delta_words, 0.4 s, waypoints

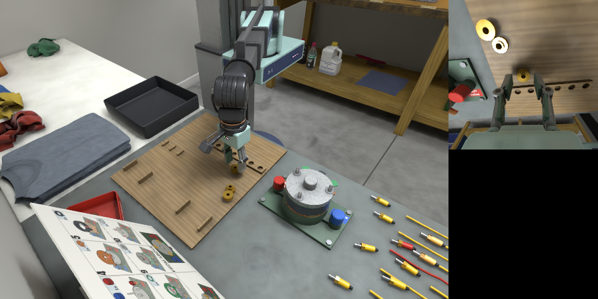R -2 532 522, 0 100 0, -70 0 71, 41. Camera 581, -4 68 74, 100 6 0

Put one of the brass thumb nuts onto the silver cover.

R down 15
